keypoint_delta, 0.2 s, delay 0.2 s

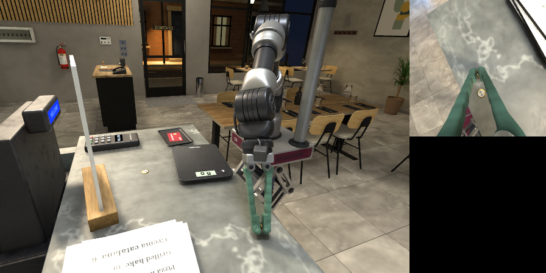R 133 375 373, 7 90 -43, -100 4 -7, 1. Camera 400, 1 41 91, 100 -3 0

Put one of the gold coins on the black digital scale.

R500471500496499500505499501
